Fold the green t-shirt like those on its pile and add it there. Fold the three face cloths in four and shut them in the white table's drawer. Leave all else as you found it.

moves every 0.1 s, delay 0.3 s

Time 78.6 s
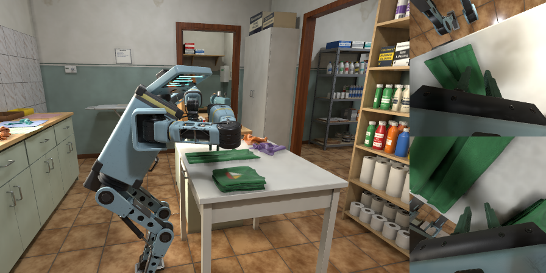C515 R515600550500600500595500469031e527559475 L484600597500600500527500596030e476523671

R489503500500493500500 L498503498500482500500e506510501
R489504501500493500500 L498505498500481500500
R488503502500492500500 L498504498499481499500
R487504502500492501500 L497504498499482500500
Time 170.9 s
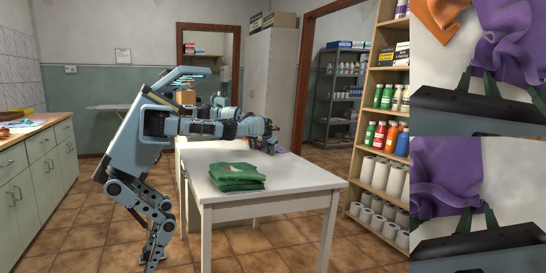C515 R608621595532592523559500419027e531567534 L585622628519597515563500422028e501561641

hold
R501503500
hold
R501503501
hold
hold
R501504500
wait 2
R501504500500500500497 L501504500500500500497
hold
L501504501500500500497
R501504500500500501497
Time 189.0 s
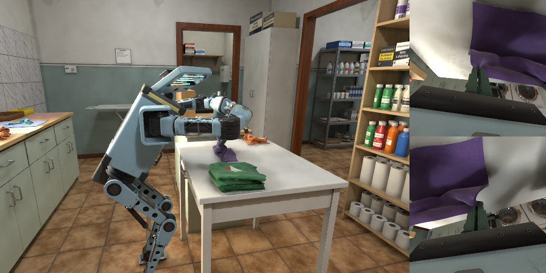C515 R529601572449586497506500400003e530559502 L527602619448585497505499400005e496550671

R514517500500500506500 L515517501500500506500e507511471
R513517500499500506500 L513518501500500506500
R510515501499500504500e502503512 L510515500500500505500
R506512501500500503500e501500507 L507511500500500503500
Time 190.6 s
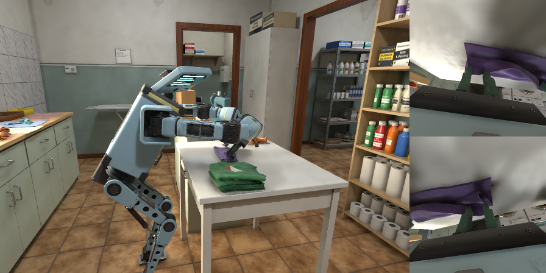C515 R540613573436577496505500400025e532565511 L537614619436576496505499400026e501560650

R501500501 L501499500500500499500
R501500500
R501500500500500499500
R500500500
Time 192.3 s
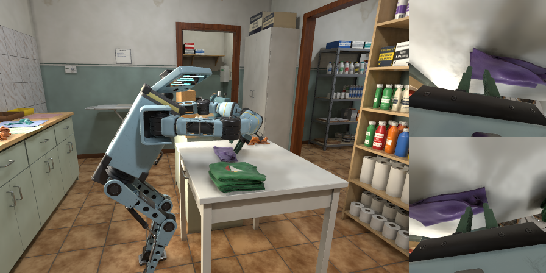C515 R549608570456590498505500400025e531558506 L546609623456590498505500400026e500551658

R500484499501500490500 L499483502500500489500e491477520
R499483499500500490500e496484490 L498482501500499490500e490478518
R496481499500500490500 L496481500500499490500
R495481499501500490500 L495481500500500490500
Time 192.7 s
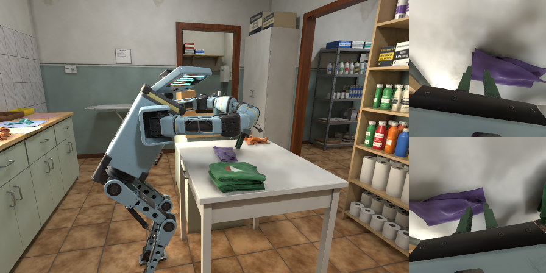C515 R551601570472596499505500400025e530553502 L547602624472596499505500400026e496542667

R495484499501500492500 L494484500501500492500
R495488499500500494500 L495488499501500494500
R497494499 L498493500
L499498500
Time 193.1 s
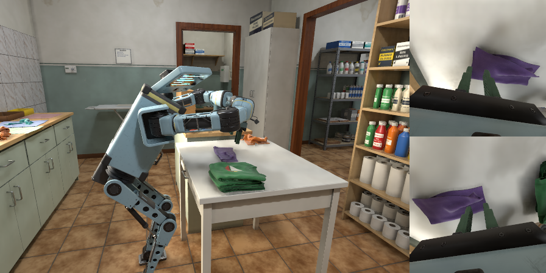C515 R549593569487599500504500400025e528547498 L545594624487599499505500400026e492535674

R501500500500500500500
hold
R499500500
R496503501
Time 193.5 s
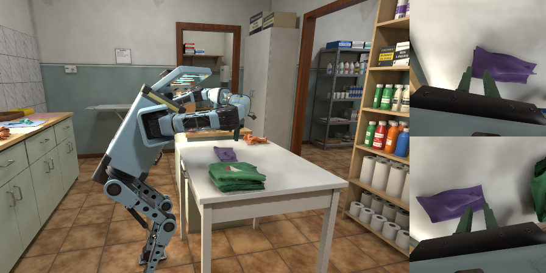C515 R548591569491600500505500400025e528546497 L544592624491600500505500400026e491533675

R492506501500499499500
R488510501500499498500
R485514502500499497500
R485516502500499497500
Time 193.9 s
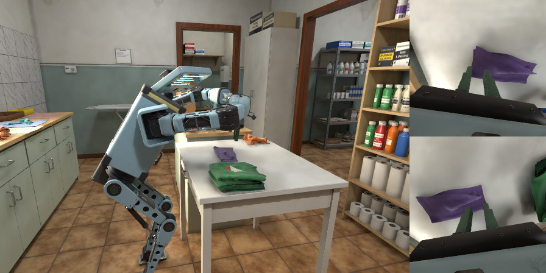C515 R547592569491600500505500400025e527547497 L544592624491600500505500400026e491533675

R486516502501498497500
R488516501501498497500
R490517500500499497500
R491519500500499498500e500505499
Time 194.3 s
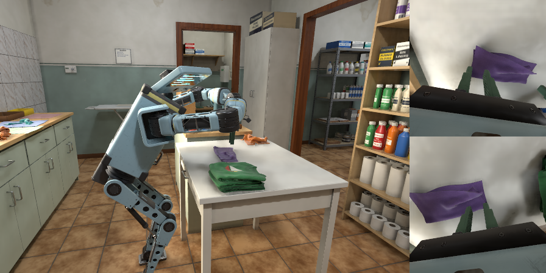C515 R541598570496600500507500400025e527549495 L544592624491600500505500400026e491533675

R492520500e500506499
R493521499e500509498
R494521500e500509498
R499519500
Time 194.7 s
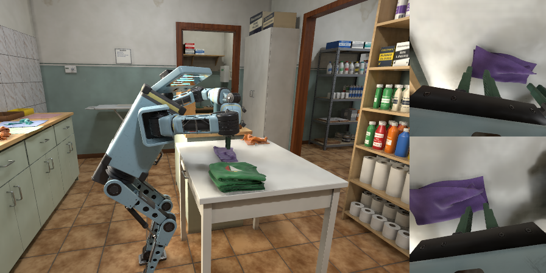C515 R536606570500600500509500400025e527552494 L544592624491600500505500400026e491533675

R504516501
R512511502
R518505503
R521502503
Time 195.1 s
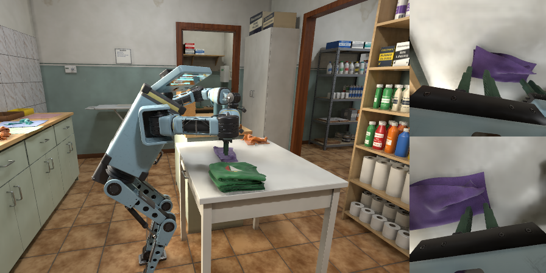C515 R535615570500600500509500400025e527556494 L544592624491600500505500400026e491533675

R522501503
R522501502
R522502502
R523503502
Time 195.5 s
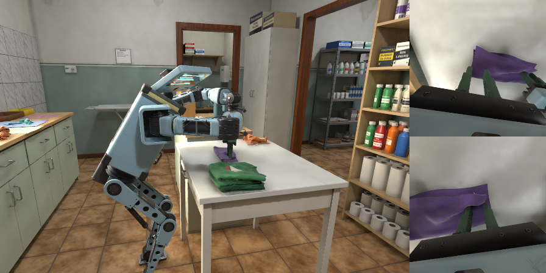C515 R543617571500600500509500400025e528558496 L544592624491600500505500400026e491533675

R522502502
R519500502500497499500
R516496501500493499500e502495506
R512490499500489500500
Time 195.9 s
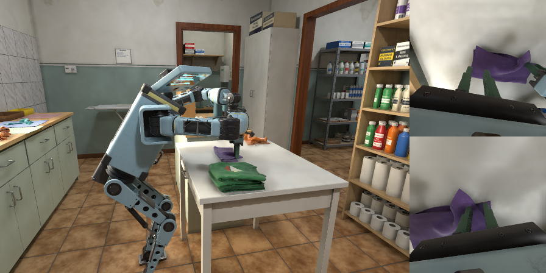C515 R553618572499600500509500400025e529559500 L544592624491600500505501400026e491533675

R507484498500485500500
R503483498501484500500
R500485497500484500500
R498486498500484500500
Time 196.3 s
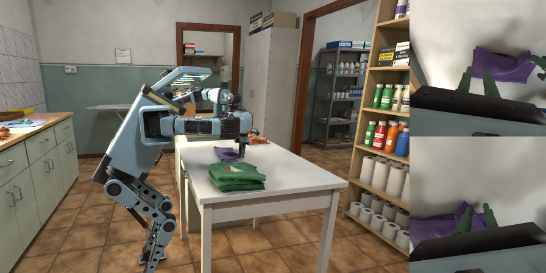C515 R559615572500600500522500402025e530556501 L544592624491600500505500400026e491533675

R496487498500485500500
R495490498500488500500
R496493498500491500500
R497496499
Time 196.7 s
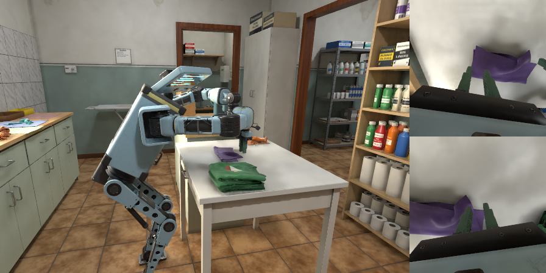C515 R559608571500600500545500411025e529554500 L544592624491600500505500400026e491533675

hold
R500500500
hold
R500500500500499500500
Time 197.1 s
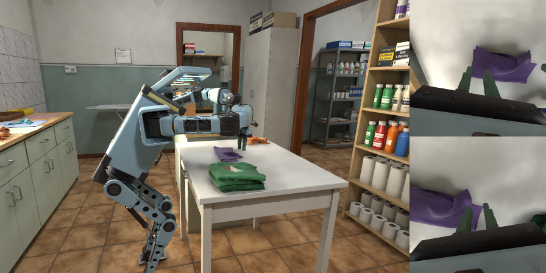C515 R557605570500600500555500416025e529553499 L544592624491600500505500400026e491533675

R500501501500496500500
R500501503500493500500e501497504
R500502505500490500500
R500502506500487499500
R501502506500485500500
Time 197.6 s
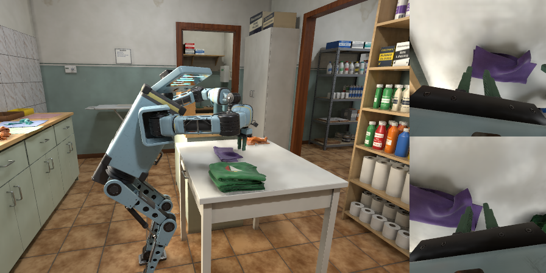C515 R557606571500600500558500418025e529553499 L544592624491600500505500400026e491533675

R501502506500484500500
R500502506500485500500
R500502506500485500500
R500503506500485500500
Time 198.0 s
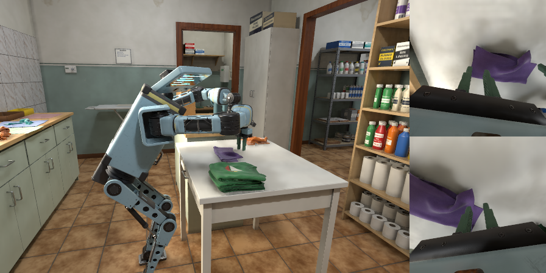C515 R557606573500600500573500432025e530554502 L544592624491600500505500400026e491533675

R500503506500485500500
R500502506500485500500e501498505
R500502506500485499500
R501502506500485499500
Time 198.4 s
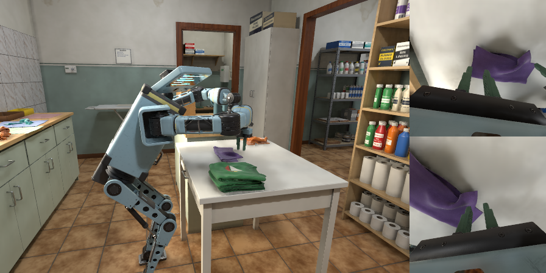C515 R557608576500600500587500451025e530555504 L544592624491600500505500400026e491533675

R500502506500485500500
R500502504500488500500
R500501503500492500500
R500500502500496500500
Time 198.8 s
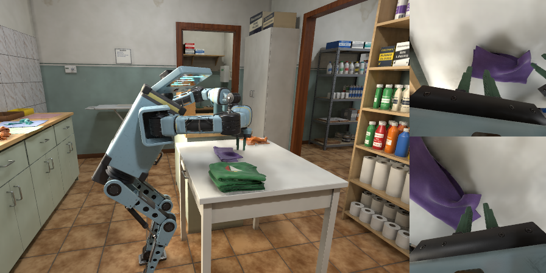C515 R558609579501600500596499473025e531555507 L544592624491600500505500400026e491533675

R500500501
hold
hold
R500505500500499500500
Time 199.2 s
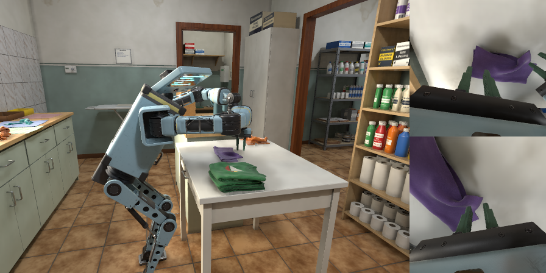C515 R558609580500600500599500483025e531555508 L544592624491600500505500400026e491533675

R499510500500497500500
R498516500500496500500
R497520500501495501500
R497518500500496501500
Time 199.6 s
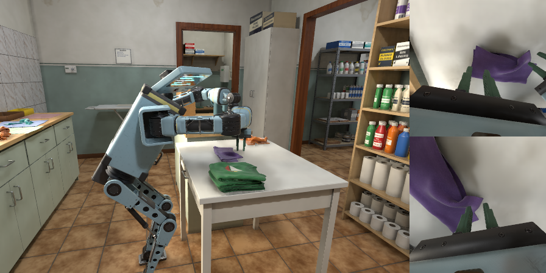C515 R557611580500600500599500485025e531556508 L544592624491600500505500400026e491533675

R498512500500497500500
R499506500
hold
R500500500
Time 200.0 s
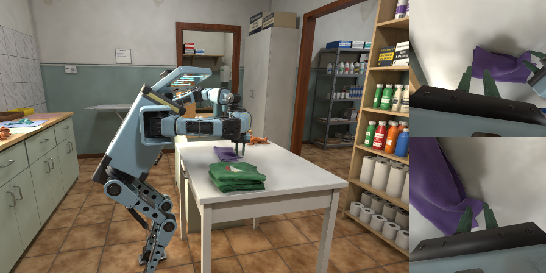C515 R556618580500600500600500491025e531560507 L544592624491600500505500400026e491533675

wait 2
R500502500
R500503500
R500503500
R500503500
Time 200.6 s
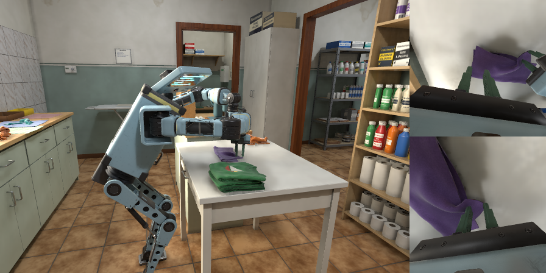C515 R556619580500600500600500491025e531561507 L544592624491600500505500400026e491533675

R500503500
R500504500
R500503500500500500497
R500502500500500500509
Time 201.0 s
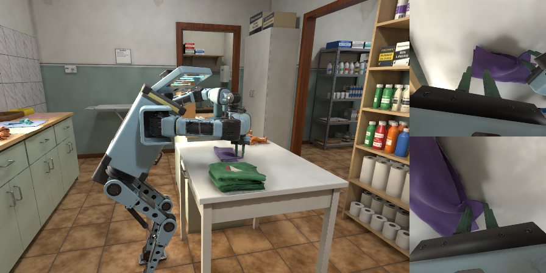C515 R556620580500600500600500491025e531561507 L544592624491600500505500400026e491533675

R500503500
hold
hold
hold
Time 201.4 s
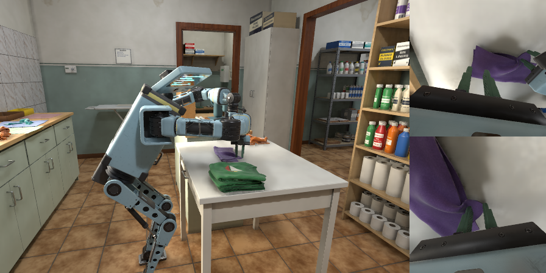C515 R556621580500600500600500491024e531561507 L544592624491600500505500400026e491533675

hold
R500503500500500500497
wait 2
R501503500500500500497
hold
R501503500500500499497
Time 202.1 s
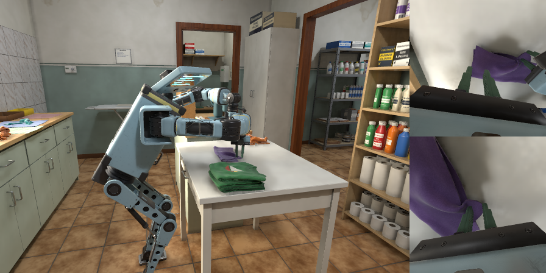C515 R556621580499600500600501491021e531561507 L544592624491600500505500400026e491533675

hold
R500504499500500500497
hold
R501503500500500500497
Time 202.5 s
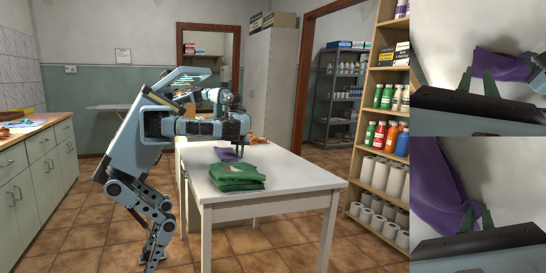C515 R556621580500600501600500492016e531561507 L544592624491600500505500400026e491533675

hold
R501503499499500499497
hold
R501504499500500500497
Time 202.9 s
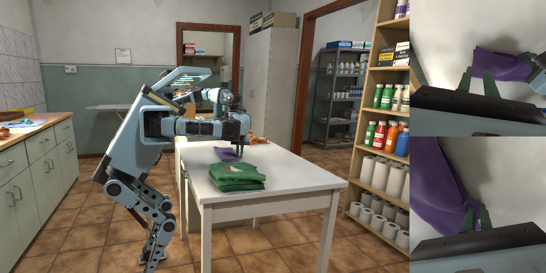C515 R556621580499600501600501492011e531562507 L544592624491600500505500400026e491533675

hold
R501503499
hold
hold
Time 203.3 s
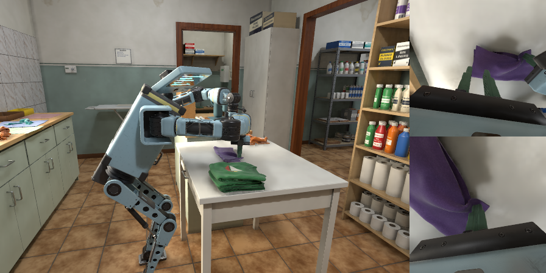C515 R556621580499600501600501492000e531562507 L544592624491600500505500400026e491533675

hold
hold
hold
hold
hold
hold
R501504499
hold
hold
R501503499
hold
hold
hold
hold
hold
R501504499
hold
hold
R501503499
hold
hold
hold
hold
R501504499
hold
hold
R501503499
hold
hold
hold
hold
hold
hold
R501504499
hold
hold
R501503499
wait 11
R500494500499500499500
R500488499
R500491500500500499500
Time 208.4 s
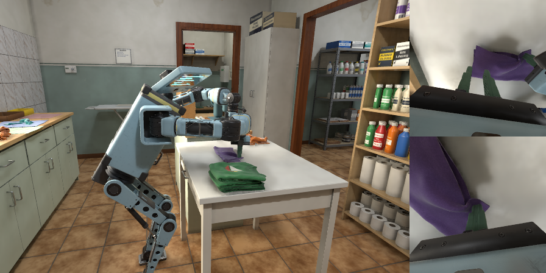C515 R556621580499600501600501492000e531562507 L544592624491600500505500400026e491533675

R500497500
hold
hold
R499495501500504500540 L500500502499500500500
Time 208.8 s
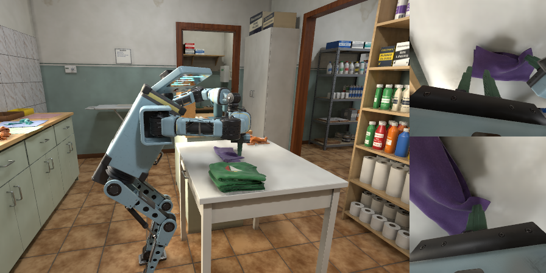C515 R556617580500600500600500492000e531560507 L544592624491600500505500400026e491533675

R498490501500508500540 L499500504
R497486502500511500540 L498501505499500500500
R496485502499514500530 L498501506499500499500
R496490502499515500500 L499500506
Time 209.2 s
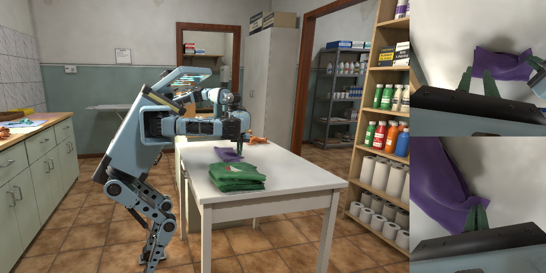C515 R556615580501600500599499486017e531559507 L544592624491600499505500400026e491533676

R497496502500516500500 L499500506499500500500
R498499502500516500500 L499500505
R498499502500516500500e500496501 L499500505
R497499502500516500500 L499500504
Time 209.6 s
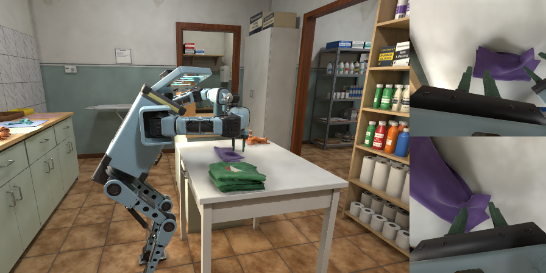C515 R554611581501600499593499463047e531557508 L543592627492600498505498400026e489534679

R497499502500515500500 L499500504
R497500501500515501500 L499500504
R498500501500516501500 L499500504
R498500502500516500500 L499500503
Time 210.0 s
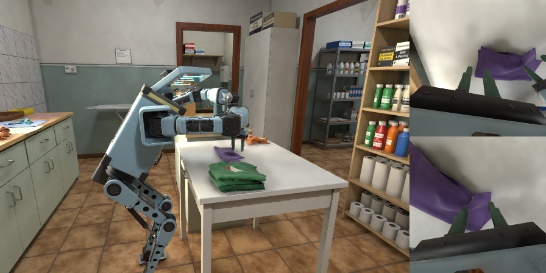C515 R553610582501600499582499442047e531556509 L543592629492600497505498400026e489534681

R497500502500515500500 L499500503
R497500501500515500500 L499500503
R498499501500516500500 L499500503
R498499502500516500500e500497501 L500500503
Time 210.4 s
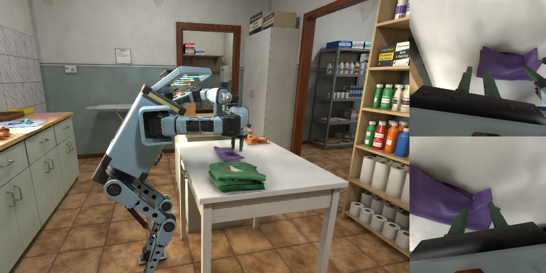C515 R552610583500600499565500424047e531557509 L543592631492600497505498400026e488534682

R497500502500516500500 L500500503
R497500501500515500500 L499500503
R498500501500515500500 L499501503
R498500501500516500500 L499500503
